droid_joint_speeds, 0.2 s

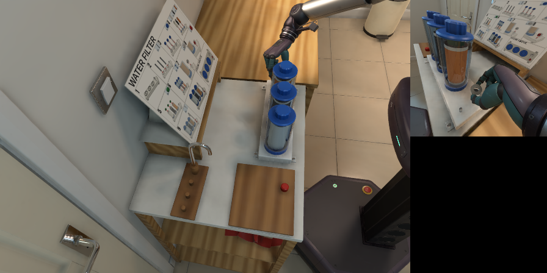R joints 79 86 50 64 -3 70 -84, 450 -283 80, -12 50 -86, 79 58 22, 14, tips 16 26 124, 16 67 125, 7 45 63, -10 43 56, -22 42 51. Torso joints 799. Base. Camera 484 546 868, 19 -54 -82, -98 -20 -9

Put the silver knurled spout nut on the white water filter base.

[-0.02, 0.03, -0.01, -0.03, 0.00, -0.01, -0.01, 1.00, 0.000, 0.000, 0.000, 0.000, 0.000, 0.000, 0.000, 0.000, 0.000, 0.000, 0.000, 0.000, 0.000, 0.000, 0.000, 0.000, 0.000, 0.000, 0.00]
